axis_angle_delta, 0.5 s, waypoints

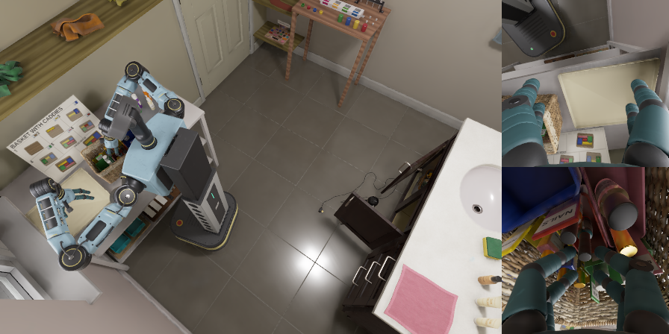R 446 -33 880, 27 21 -94, -62 78 0, 22, tips 18 -19 131, 19 19 131, -19 18 131, -19 -18 131. L 346 315 1022, 4 -3 -100, 50 87 0, 112, tips 19 66 131, 19 -66 131, -19 -66 131, -19 66 131. Base. Camera -587 424 2210, 17 -41 -90, -94 -33 -3

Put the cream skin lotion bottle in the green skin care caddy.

right position: 0.1 -3.9 7.8; rotation: 0.06 -0.15 -0.99 7.3; gripper: 3.4; thumb: 0.0 -0.6 0.0; index: 0.0 0.6 0.0; middle: 0.0 0.7 0.0; ring: 0.0 -0.7 0.0
left position: 0.0 0.0 0.0; rotation: 0.84 -0.54 0.02 0.1; index: 0.0 0.0 0.0; middle: 0.0 0.0 0.0; ring: 0.0 0.0 0.0
base: 0.0 0.0 0.0
